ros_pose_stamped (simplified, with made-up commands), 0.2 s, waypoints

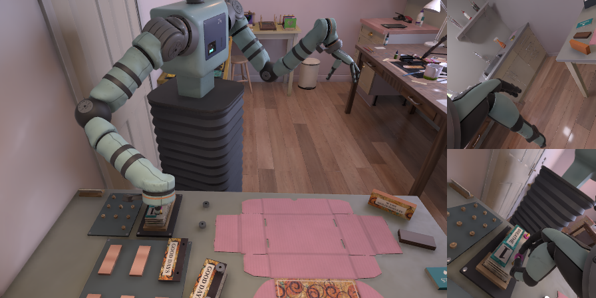R 96 -508 898, -20 -7 -98, -34 94 0, 5, tips 15 26 90, 16 49 92, 5 37 54. L 525 184 1116, 0 0 -100, -100 0 0, 81, tips 13 10 103, 18 -89 104, 3 -90 105. Base. Camera 526 -971 1519, -34 75 -57, 92 40 -3
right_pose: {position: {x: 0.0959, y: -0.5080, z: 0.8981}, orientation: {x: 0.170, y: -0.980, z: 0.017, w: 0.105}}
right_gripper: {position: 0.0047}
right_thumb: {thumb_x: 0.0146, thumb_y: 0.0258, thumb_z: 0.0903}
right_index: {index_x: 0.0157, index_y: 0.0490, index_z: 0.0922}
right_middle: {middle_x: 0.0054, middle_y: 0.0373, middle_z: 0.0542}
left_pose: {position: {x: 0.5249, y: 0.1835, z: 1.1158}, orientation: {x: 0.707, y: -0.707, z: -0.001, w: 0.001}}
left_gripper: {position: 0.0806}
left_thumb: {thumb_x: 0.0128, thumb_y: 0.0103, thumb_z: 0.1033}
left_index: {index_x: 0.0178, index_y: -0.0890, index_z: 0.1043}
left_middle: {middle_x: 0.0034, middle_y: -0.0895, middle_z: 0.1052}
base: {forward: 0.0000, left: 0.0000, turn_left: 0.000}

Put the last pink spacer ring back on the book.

right_pose: {position: {x: 0.0965, y: -0.5080, z: 0.8937}, orientation: {x: 0.173, y: -0.979, z: 0.017, w: 0.103}}
right_gripper: {position: 0.0000}
right_thumb: {thumb_x: 0.0147, thumb_y: 0.0296, thumb_z: 0.0884}
right_index: {index_x: 0.0162, index_y: 0.0452, index_z: 0.0904}
right_middle: {middle_x: 0.0054, middle_y: 0.0368, middle_z: 0.0544}
left_pose: {position: {x: 0.5253, y: 0.1835, z: 1.1156}, orientation: {x: 0.707, y: -0.707, z: -0.001, w: 0.001}}
base: {forward: 0.0000, left: 0.0001, turn_left: 0.000}
